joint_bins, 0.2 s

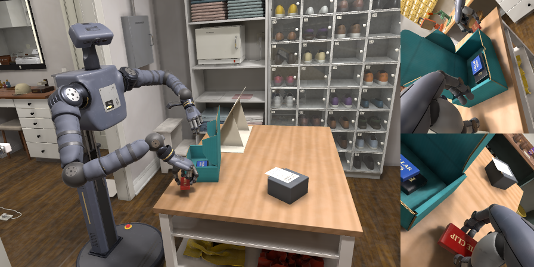R joints 30 36 -37 105 37 -70 17, 551 -166 897, 0 0 -100, 91 41 0, 35, tips 15 19 124, 24 70 125, 6 69 126, -10 42 56, -22 42 51. L joints 50 76 -68 126 69 -35 -15, 454 224 962, 28 0 -96, -46 88 -13, 30, tips 15 -24 124, 24 -70 125, 6 -70 125, -10 -40 66, -22 -39 60. Torso joints 749. Base. Camera 1027 -1155 1523, -35 87 -36, 94 34 -7

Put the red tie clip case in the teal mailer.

134 127 128 145 131 111 134 54 128 128 128 128 128 128 128 128 128 128 129 127 128 128 128 128 128 128 128 128 128 128 81 128 128 128 128 128 128 128 128 128 128 128 128 128 128 128 128 128 128 128
